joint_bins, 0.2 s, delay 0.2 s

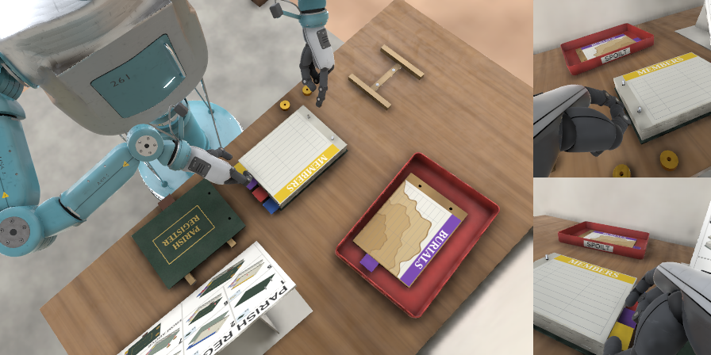R joints 81 28 -88 125 25 -66 109, 453 60 873, -1 57 -82, 99 11 7, 28, tips 16 17 107, 16 77 108, 6 44 74. L joints 107 104 -107 140 74 -43 57, 385 300 886, -5 -49 -87, -99 -11 11, 0, tips 33 -78 94, 29 -110 121, 5 -40 64. Torso joints 214. Base. Camera 807 -22 1711, -33 12 -94, 59 80 -10

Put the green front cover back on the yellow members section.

135 140 123 134 132 142 106 78 128 128 128 128 128 128 128 128 128 125 105 127 121 124 142 121 0 128 128 128 128 128 128 128 128 128 128 128 128 128
